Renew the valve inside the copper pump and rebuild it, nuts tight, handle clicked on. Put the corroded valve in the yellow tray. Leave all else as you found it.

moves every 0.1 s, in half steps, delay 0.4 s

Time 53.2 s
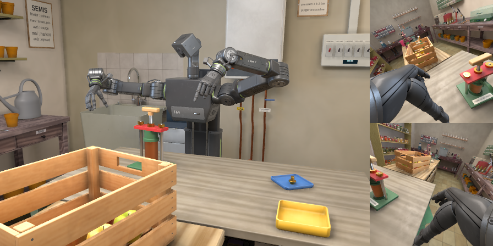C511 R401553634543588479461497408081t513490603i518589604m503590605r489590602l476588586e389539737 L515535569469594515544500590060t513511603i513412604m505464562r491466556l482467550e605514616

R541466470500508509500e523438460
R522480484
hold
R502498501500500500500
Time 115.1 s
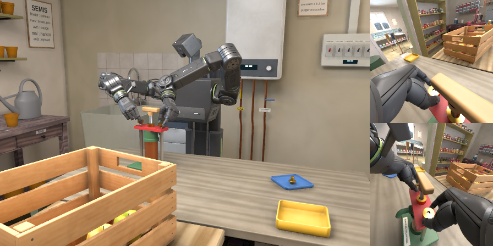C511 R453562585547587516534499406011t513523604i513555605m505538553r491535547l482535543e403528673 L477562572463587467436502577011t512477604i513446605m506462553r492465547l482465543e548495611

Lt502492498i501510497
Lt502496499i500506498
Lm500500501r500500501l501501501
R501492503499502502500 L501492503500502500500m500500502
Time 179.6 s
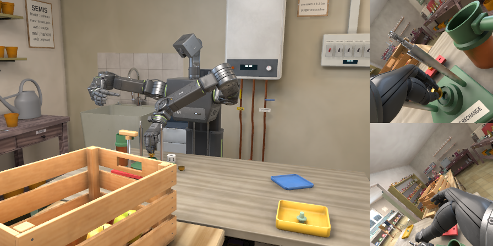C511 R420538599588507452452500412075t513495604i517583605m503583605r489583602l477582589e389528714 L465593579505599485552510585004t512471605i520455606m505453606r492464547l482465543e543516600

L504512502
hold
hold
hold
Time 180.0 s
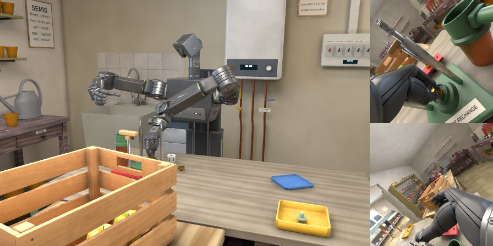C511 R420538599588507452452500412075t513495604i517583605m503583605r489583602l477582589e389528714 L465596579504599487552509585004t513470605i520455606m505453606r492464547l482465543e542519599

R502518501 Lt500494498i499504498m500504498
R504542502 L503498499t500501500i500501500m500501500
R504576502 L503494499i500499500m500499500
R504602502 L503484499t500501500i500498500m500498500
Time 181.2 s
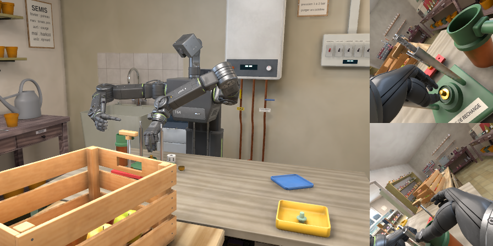C511 R420568599588507453453500412075t513495604i517583605m503583605r490583602l477582589e388546712 L466590580509599489554505584016t513476605i520451607m505446605r492464548l482466544e543515601

R504542502 L535512541500544500500i500496500l500500501e549500497
L535512541500544500500m500499500r500500502l500500501e548500498
L537512542500542500500r500500502l500500501e549506497
L536512539502542501500l501501502e553518494
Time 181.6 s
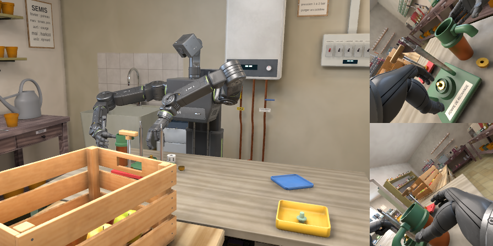C511 R421588599588507453453500412075t513495604i517583605m503583605r489583602l477582589e390557709 L471589586509599488573502569055t513495605i520427605m505427605r492466552l482466547e552512600

L536512539503542499500e556526493
L536514539503542499500e553528494
L534520538500542500500e550530495
L530528536500538500500e542538493
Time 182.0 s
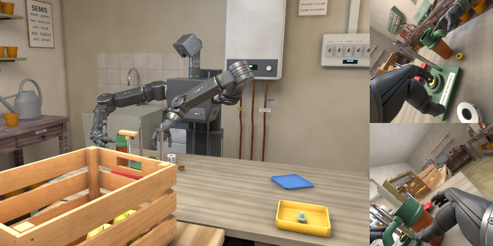C511 R421592599588507453452500412075t513495604i517583605m503583605r489583602l477582589e390560708 L477591593504599485590503544059t513497604i520425605m505425605r492466555l482467549e563513599

R502498501 L522540527500528500500
L514542516500518500500
L508532506
hold
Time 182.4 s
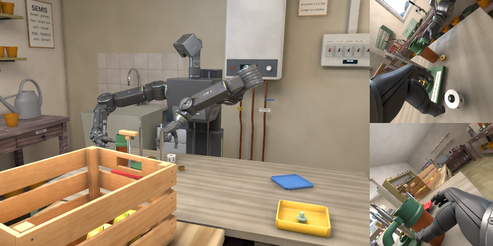C511 R421592599588507453452500412075t513495604i517583605m503583605r489583602l477582589e390560708 L482594599501599485597502523059t513497604i520425605m505425605r492466556l482467550e570517599

hold
hold
L504510502t500497500i500502500m500503500
L505522503t500495500i500504500m500505500
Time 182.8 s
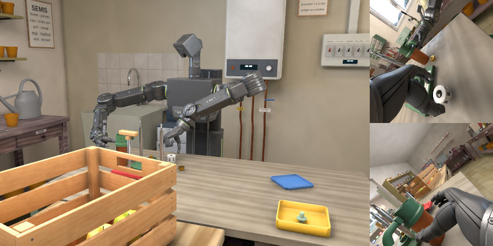C511 R421592599588507453452500412075t513495604i517583605m503583605r489583602l477582589e390560708 L484601602500599485599502513059t513497604i520425605m505425605r492466556l482467550e573524597

L507532504t500495500i500504500m500505500
L507532504t500495500i500504500m500505500
L505522503t500495500i500505500m500505500
Lt500495500i500505500m500505500
Lt500496500i500505500m500505500
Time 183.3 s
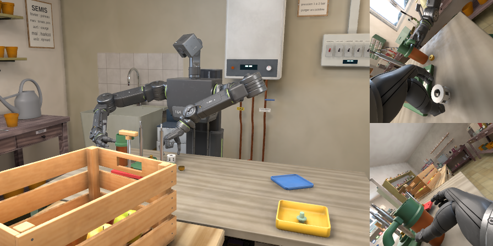C511 R421592599588507453452500412075t513495604i517583605m503583605r489583602l477582589e390560708 L485603602500599485599502513053t513494604i520427605m505428605r492466556l482467550e573526597

Lt500496500i500505500m500505500
Lt500496500i500505500m500505500
Lt500496500i500505500m500505500
Lt500496500i500506500m500505500
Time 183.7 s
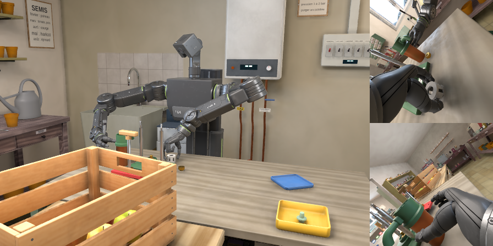C511 R421592599588507453452500412075t513495604i517583605m503583605r489583602l477582589e390560708 L485607602500599485599502513043t513489604i520432605m505433605r492466556l482467550e574529596

Lt500501500i500506500m500501500
Lt500499500i500501500m500501500
Lt500493499i499502499m500503499r500500499l500500499
Lt501486498i499504499m500506498r500500497l500500498
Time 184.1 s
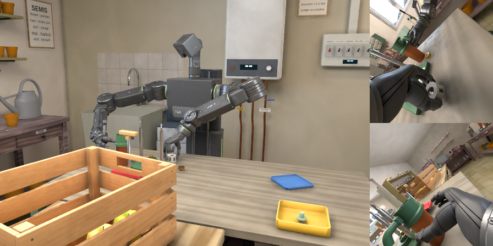C511 R421592599588507453452500412075t513495604i517583605m503583605r489583602l477582589e390560708 L485607602500599485599502513034t513485605i520439606m505439606r492466556l482467550e574529596

Lt501484497i499506498m500507497
Lt501486497l501500498
Lt501486497i499508498m500508497r500500498l501499498
Lm500508498r500500498
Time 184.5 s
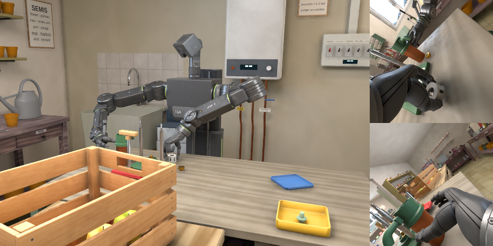C511 R421592599588507453452500412075t513495604i517583605m503583605r489583602l477582589e390560708 L485607602500599485599502513032t513485605i520440605m505440606r492466555l482467550e574529596

Lr500500498l500500498
hold
Lr500500498l500500498
hold
L504496502
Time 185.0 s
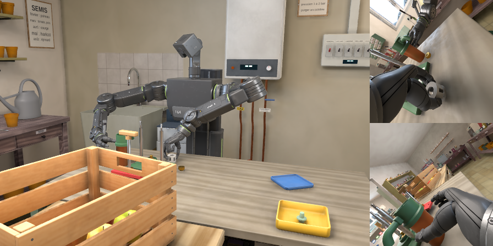C511 R421592599588507453452500412075t513495604i517583605m503583605r489583602l477582589e390560708 L485607602500599485599502513030t513483604i520441605m505440605r492466551l483467547e574529596

L502480501r500499498l500499499
L500460500500498500500
L495436493500492500500
L487424486500482500500e491444513
L477434474500470500500r499499499l500499499
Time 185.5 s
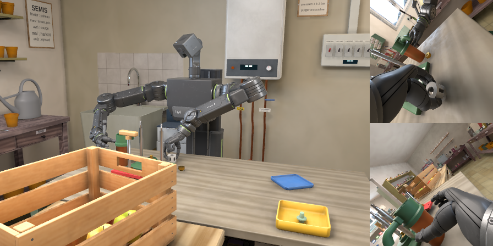C511 R421592599588507453452500412075t513495604i517583605m503583605r489583602l477582589e390560708 L485606602500599485599502513030t513483604i520441605m505441605r492466549l482466544e574528596

L469454468500462500500
L468474463500458500500
L466484462500456500500
L467486460500456500500
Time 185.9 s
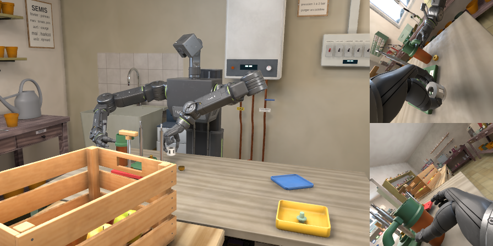C511 R421592599588507453452500412075t513495604i517583605m503583605r489583602l477582589e390560708 L483595600501599485598502522030t513483604i520441605m505441605r492465548l482466544e573520598

L466486462499456502500
L466486462499456502500e441494500
L466486462497456501500
L466486462498456499500
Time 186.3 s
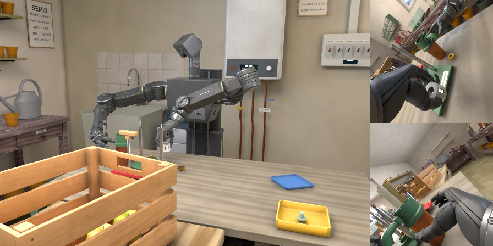C511 R421592599588507453452500412075t513495604i517583605m503583605r489583602l477582589e390560708 L478591594505599486590502543030t513483604i520441605m505441605r491465547l482465543e567519598

L468488463498456499500
L470490464500456500500
L470492466499460502500
L479504475499468502500
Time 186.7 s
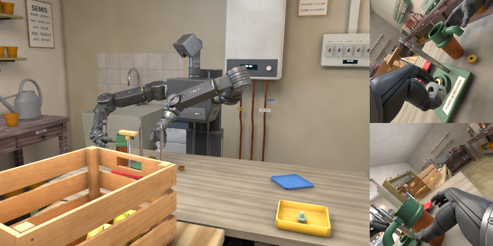C511 R421592599588507453452500412075t513495604i517583605m503583605r489583602l477582589e390560708 L472589587508599488575502566030t513483604i520441605m505441605r491465547l482465543e558518597

L488516485497480501500
L497516494498490499500
Le487502502
hold
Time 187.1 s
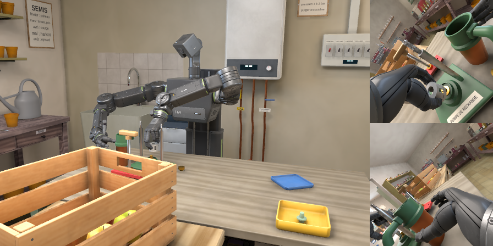C511 R421592599588507453452500412075t513495604i517583605m503583605r489583602l477582589e390560708 L466588580511599491556501583030t513483604i520441605m505441605r491465547l482465543e548518598

L502498501499500502500
L502498501
hold
hold
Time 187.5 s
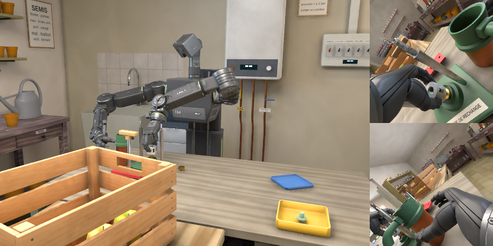C511 R421592599588507453452500412075t513495604i517583605m503583605r489583602l477582589e390560708 L465590579512599491550502586030t513483604i520441605m505441605r491465547l482465543e543520599

L502506501
L500512500497500501500
L500518500
L500520500
L502520501
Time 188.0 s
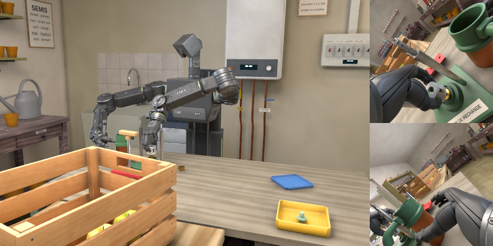C511 R421592599588507453452500412075t513495604i517583605m503583605r489583602l477582589e390560708 L465590579512599491550502586030t513483604i520441605m505441605r491465547l482465543e543520599

L502518501
L504518502t500487497i499507499r500499500
L504516502
L504512500
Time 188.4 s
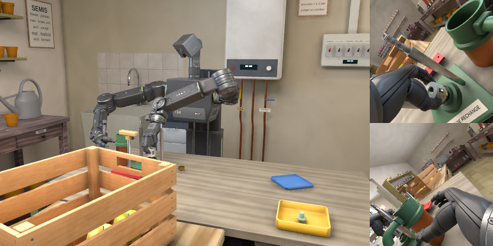C511 R421592599588507453452500412075t513495604i517583605m503583605r489583602l477582589e390560708 L464593579511599490550503586030t513483604i520441605m505441605r491465547l482465543e542521598

L503504499
hold
L502500501
hold
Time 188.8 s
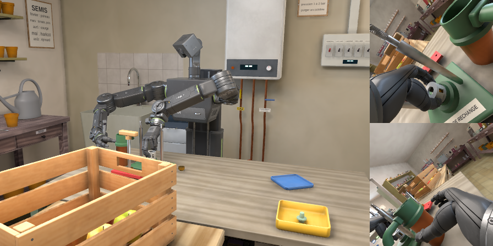C511 R421592599588507453452500412075t513495604i517583605m503583605r489583602l477582589e390560708 L465597579511599490550503586030t513483604i520441605m505441605r491464547l482465543e542524598

R504500500
R514502496
R524506488
R540508480
R552506475
R551504477
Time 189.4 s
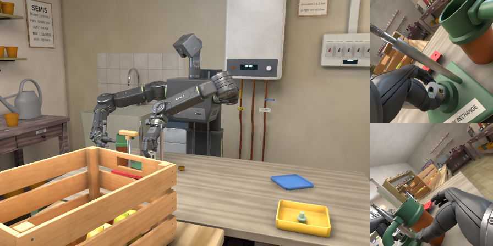C511 R421592599588507453452500412075t513495604i517583605m503583605r489583602l477582589e390560707 L464597578511599489550504586030t512483604i520441605m505441605r491464547l482465543e542524598

R542502481
R523500490
hold
R504498500
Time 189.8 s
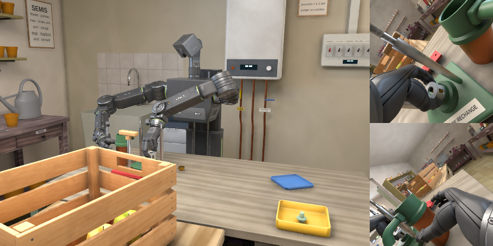C511 R426593596588507453452500412075t513495604i517583605m503583605r489583602l477582589e391563705 L464597579511599489550504586030t512483604i520441605m505441605r491464547l482465543e542524598

hold
hold
R503498499499498502500t500507500i500494500m500495500r500496500l500495502 Lt501493499i500503499m500504499
Lt499500500i500501500m500501500
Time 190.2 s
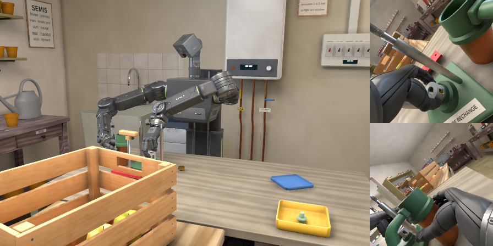C511 R431594593588507453452500412075t513495604i517583605m503583605r489583602l477582589e393566703 L464597579511599489550504586030t512483604i520441605m505441605r491464547l482465543e542524598

Rt500507500i500494500m500495500r500496500l500495502 Lt500501500i500499500m500499500
Rt500506500i500494500m500495500r500496500l500495501 Lt500501500i500498500m500498500
Rt500507500i500494500m500495500r500496500l499495500 Lt500501500i500497500m500497500
Rt500506500i500494500m500495500r500496500l499496500 L502496501t500502500i500497500m500497500
Rt500506500i500499500m500495500r500496500l499500499 L504480502t500509500i500491500m500491500r500502502l500501502
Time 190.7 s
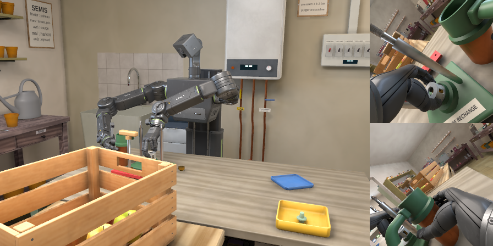C511 R431594593588507453453500412063t513502604i517577605m503579605r490579602l477576591e393565702 L464597579511599489550503586033t512485604i520440605m505440606r491464547l482465543e542524598

Rt500501500m500495500r500495500l499506498 L504462505502500501500t501513500i500486500m500486500r500502503l501502503e509476505
Rt500508500i500495500m500498500r500494500 L517446520504500502500t501517500i500482500m500483500r500502506l500502504
Rt501525496i500485499m500494499r500494500l499505499 L529442540506502506500t500515500i499484500m500484500l500501502
Rt503541489i500477497m501490498 L550454565511502510500t500509500l500500501
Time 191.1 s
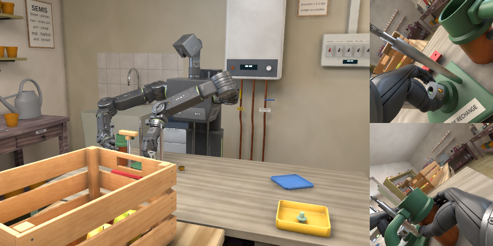C511 R431594593588507453453500412054t513507604i517573605m503574605r490575602l477569593e393565702 L464597578511599490550503586037t512487604i520437605m505437606r491464547l482465543e542524598

Rt504545485i500475496m501488498r500494499l500501500 L568470577512500515500r500500502l500500501e578478498
Rt504545484i499474495m501486497 L590476566514500516500r500500502
R504494502i499473495 L606470540513500518500l500500501
R504478502 L610464511514500516500l501500501
